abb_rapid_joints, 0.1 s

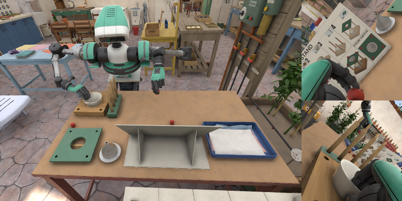R joints 78 107 -86 132 161 -45 -101, 347 -215 68, 17 49 -86, 18 84 52, 0, tips 15 41 123, 21 55 125, 4 51 125, -12 54 121, -26 61 109. L joints 67 88 -31 133 76 -75 32, 467 293 200, 12 12 -99, -97 21 -10, 17, tips 15 -29 124, 24 -60 125, 6 -61 125, -10 -43 56, -22 -42 51. Torso joints 165. Base. Camera 1163 283 696, -77 -3 -63, -2 100 -3
T_ROB_R: MoveAbsJ [77.6,107.5,-86.4,131.6,160.5,-45.5,-101.2], vmax, fine, tool0;
T_ROB_R: g_MoveTo 0.0;
T_ROB_R: Set_thumb [15.4,41.2,123.3];
T_ROB_R: Set_index [21.0,54.6,125.4];
T_ROB_R: Set_middle [3.7,51.3,124.6];
T_ROB_R: Set_ring [-12.0,54.0,121.2];
T_ROB_R: Set_little [-26.3,61.0,109.0];
T_ROB_L: MoveAbsJ [66.8,88.3,-30.8,133.1,75.9,-75.1,31.5], vmax, fine, tool0;
T_ROB_L: g_MoveTo 16.7;
T_ROB_L: Set_thumb [15.2,-29.1,124.4];
T_ROB_L: Set_index [24.2,-60.1,125.4];
T_ROB_L: Set_middle [5.6,-61.4,125.4];
T_ROB_L: Set_ring [-10.0,-42.9,55.5];
T_ROB_L: Set_little [-22.0,-41.8,50.6];
Set_torso [164.7];
Set_base [0.0,0.0,0.0];

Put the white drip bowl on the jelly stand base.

T_ROB_R: MoveAbsJ [77.6,107.5,-86.5,131.6,160.7,-45.5,-101.3], vmax, fine, tool0;
T_ROB_R: Set_thumb [15.4,40.2,123.3];
T_ROB_R: Set_index [21.0,55.6,125.4];
T_ROB_R: Set_middle [3.7,52.3,124.6];
T_ROB_R: Set_ring [-12.0,55.0,121.2];
T_ROB_R: Set_little [-26.3,62.0,109.0];
T_ROB_L: g_MoveTo 2.1;
T_ROB_L: Set_thumb [16.9,-49.0,118.4];
T_ROB_L: Set_index [21.9,-51.9,122.9];
T_ROB_L: Set_middle [5.5,-51.4,121.3];
T_ROB_L: Set_ring [-10.1,-43.1,55.2];
T_ROB_L: Set_little [-21.6,-41.8,50.6];
Set_base [-0.1,0.0,0.0];
